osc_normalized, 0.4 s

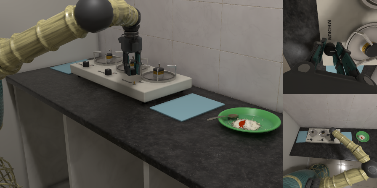R 664 -350 133, 0 0 -100, 95 -32 -1, 31. Base. Camera -346 -1612 597, 61 72 -34, 76 -65 -2

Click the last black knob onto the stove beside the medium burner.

[-0.014, -0.078, -0.072, -0.001, 0.000, -0.027, 0.55, 0.000, 0.000, 0.000]
